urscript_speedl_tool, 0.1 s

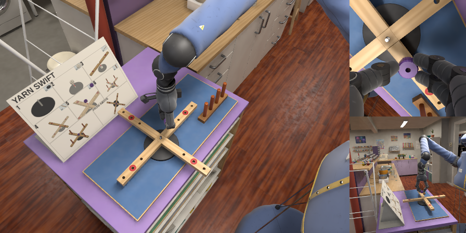R -25 783 552, 1 100 0, -20 0 98, 22, tips 0 -25 176, 15 17 177, -15 23 178. Camera 908, 0 81 59, 100 0 0

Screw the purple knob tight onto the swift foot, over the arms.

speedl(in_tool([0.092, -0.085, 0.012, 0.06, 0.00, -0.46]), a=5)
rq_move(242)
set_thumb([0.000, 0.000, 0.000])
set_index([0.000, 0.000, 0.000])
set_middle([0.000, 0.000, 0.000])
